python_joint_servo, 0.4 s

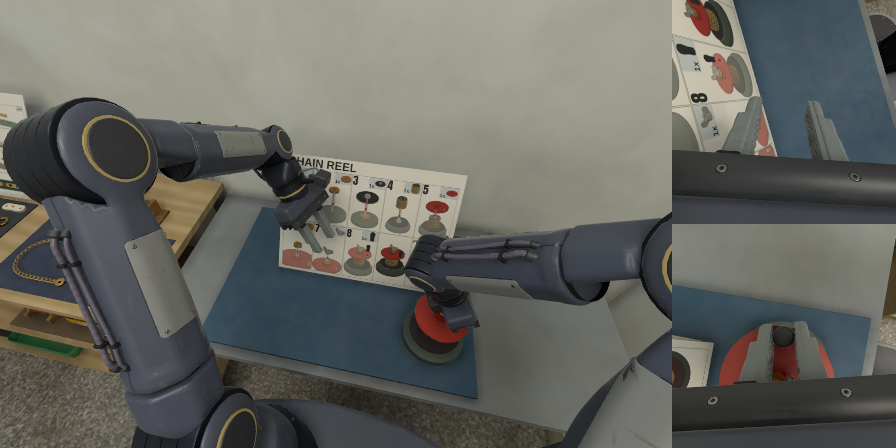R joints -31 36 0 117 -56 62 -38, 395 -143 134, 18 -48 -86, -94 -34 -1, 18. L joints 6 27 1 94 9 67 67, 451 176 191, -13 -48 -86, -96 26 0, 38. Torso joints 517. Base. Camera 47 23 729, 64 19 -75, 29 -96 0
right.servo_j([-0.535, 0.622, 0.001, 2.035, -0.970, 1.087, -0.668])
right.gripper.move(0.018)
left.servo_j([0.102, 0.475, 0.018, 1.643, 0.151, 1.175, 1.175])
left.gripper.move(0.038)
torso.move(0.517)
base.move(0.000, 0.000, 0.000)

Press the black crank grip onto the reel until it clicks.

right.servo_j([-0.531, 0.606, 0.008, 2.033, -0.955, 1.091, -0.688])
right.gripper.move(0.000)
left.servo_j([0.101, 0.472, 0.018, 1.643, 0.151, 1.177, 1.176])
